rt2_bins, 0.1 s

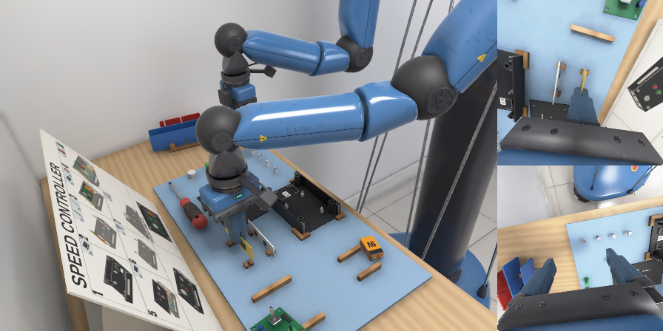R 389 -295 94, 0 0 -100, 0 100 0, 94. L 578 -1 64, 0 0 -100, 100 6 0, 1. Camera 774 460 566, -37 -73 -57, -85 52 -10

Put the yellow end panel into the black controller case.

0 128 128 128 128 128 128 0 119 130 133 128 128 152 255
